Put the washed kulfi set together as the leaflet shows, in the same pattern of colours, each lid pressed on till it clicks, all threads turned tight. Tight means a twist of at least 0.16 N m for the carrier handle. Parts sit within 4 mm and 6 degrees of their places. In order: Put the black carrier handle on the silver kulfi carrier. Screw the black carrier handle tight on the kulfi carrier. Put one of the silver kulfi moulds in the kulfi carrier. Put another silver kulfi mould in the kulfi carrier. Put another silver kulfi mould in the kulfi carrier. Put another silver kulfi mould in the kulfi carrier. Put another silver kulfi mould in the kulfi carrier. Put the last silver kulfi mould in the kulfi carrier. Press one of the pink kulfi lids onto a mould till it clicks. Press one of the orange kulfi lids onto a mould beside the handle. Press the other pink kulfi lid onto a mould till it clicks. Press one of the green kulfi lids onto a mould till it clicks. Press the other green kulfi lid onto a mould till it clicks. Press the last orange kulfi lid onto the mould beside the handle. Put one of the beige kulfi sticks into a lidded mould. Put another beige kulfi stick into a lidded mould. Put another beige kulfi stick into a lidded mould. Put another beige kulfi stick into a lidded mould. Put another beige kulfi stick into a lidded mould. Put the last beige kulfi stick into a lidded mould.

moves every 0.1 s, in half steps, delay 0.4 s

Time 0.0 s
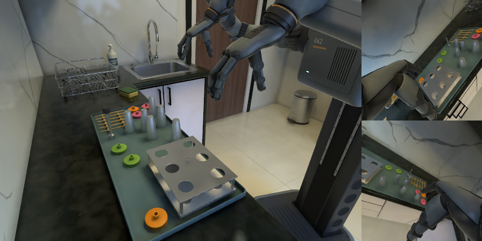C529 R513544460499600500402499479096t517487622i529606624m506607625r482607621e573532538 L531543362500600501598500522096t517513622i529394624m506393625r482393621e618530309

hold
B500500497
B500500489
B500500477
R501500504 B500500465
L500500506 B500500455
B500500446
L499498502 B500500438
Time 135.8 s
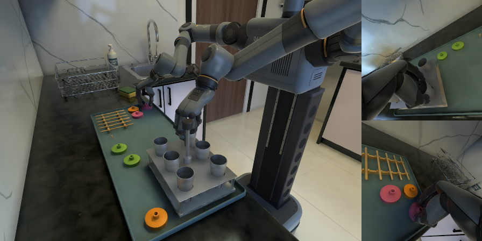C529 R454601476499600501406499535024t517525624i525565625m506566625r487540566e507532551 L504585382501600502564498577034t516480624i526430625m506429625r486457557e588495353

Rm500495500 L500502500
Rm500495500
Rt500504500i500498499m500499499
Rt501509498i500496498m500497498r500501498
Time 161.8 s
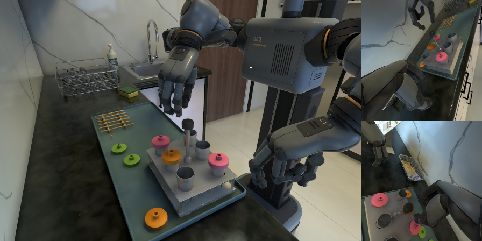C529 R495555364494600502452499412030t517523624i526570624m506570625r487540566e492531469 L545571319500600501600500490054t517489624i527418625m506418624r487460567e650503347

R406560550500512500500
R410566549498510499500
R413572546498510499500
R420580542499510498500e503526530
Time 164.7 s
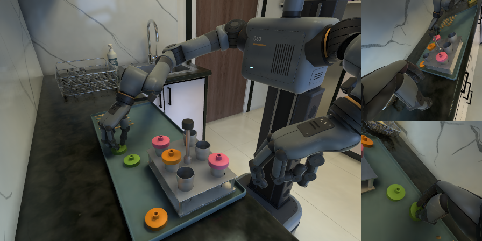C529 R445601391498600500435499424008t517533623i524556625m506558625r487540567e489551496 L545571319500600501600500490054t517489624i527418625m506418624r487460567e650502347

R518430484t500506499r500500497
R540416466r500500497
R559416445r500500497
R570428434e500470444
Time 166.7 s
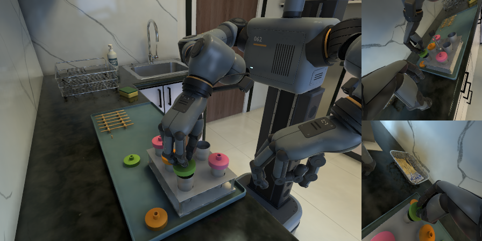C529 R500574337500600500435500424005t516535623i524556624m506557625r487542557e508537447 L546571319500600501600500490054t517489624i527418625m506418624r487460567e650503347

R499500502
R502502506503500503500
R504504507507500504500
R506508505505500503500
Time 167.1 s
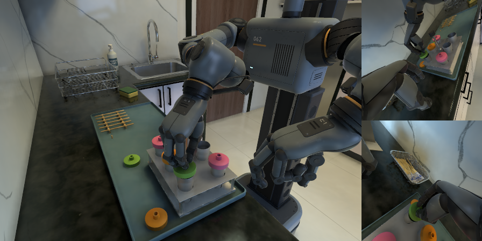C529 R500574337499600500435499424005t517534624i524555624m506557625r486543557e509537447 L545571319500600501600500490054t517489624i527418625m506418624r487460567e650503347

R502512501
R500516500
R498518501
R501520502
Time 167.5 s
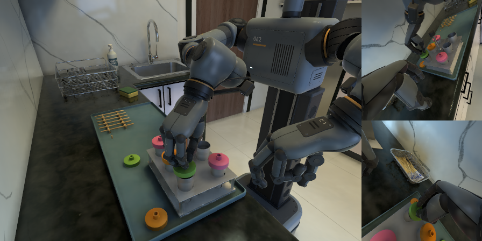C529 R500575338498600502435500424005t516535623i524555624m506557625r487542558e509537446 L545571319500600501600500490054t517489624i527418625m506418624r487460567e650503347

R501522502
R500522500
R500526500t501508498
R498528501
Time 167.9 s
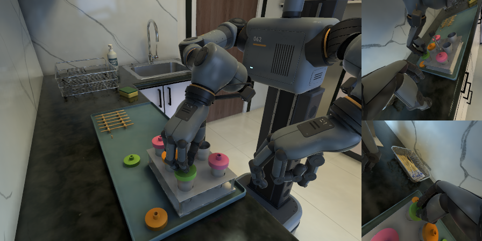C529 R501578338497600503435500424005t516535623i524555624m506557625r487542558e509538446 L545571319500600501600500490054t517489624i527418625m506418624r487460567e650503347

Rt502509497i500496499m500495498r500501499
hold
hold
R498522501t501507498i500497499m500496498
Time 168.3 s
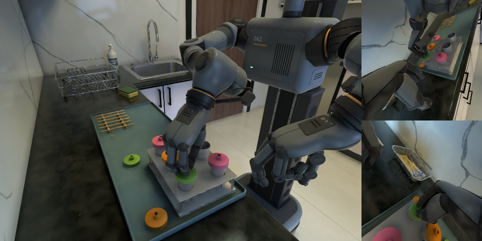C529 R501580338497600502435499424005t516535623i524555624m506557624r487542558e509540446 L546571320499600501600501490054t517489624i527418625m506418624r487460567e650502347

R498518501t500503500i500499500m500499500
R496514501t500499500i500501500m500501500
R498508501i500502500m500502500
R498504501t500498500i500503500m500502500
R496498501t500497500i500504500m500503500
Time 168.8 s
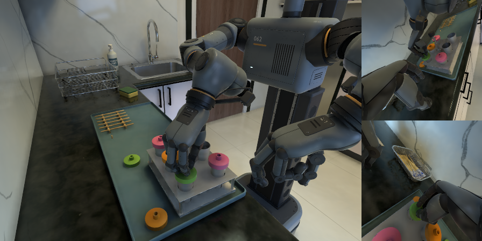C529 R501580338497600502435499424005t516534623i524555624m506557624r486543557e509540446 L546571320500600501600501490054t517489624i527418625m506418624r487460567e650503347

R487478504t500494500i501509500m500507500r500499502
R467462508t500488500i501514500m500511500r500499505
R430474518t501492500i501511500r500499505e478482517
R397500532r500499505e468494534
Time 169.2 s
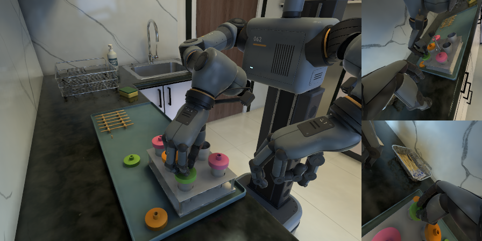C529 R501580338497600502435500424008t516533623i524556624m506559624r486543557e509540446 L545571319500600501600500490054t517489624i527418625m506418624r487460567e650503347

R385518550r500499505e459506551
R394528564498500499500r500499504
R409534580i500500501r500499503
R425538593498500499500
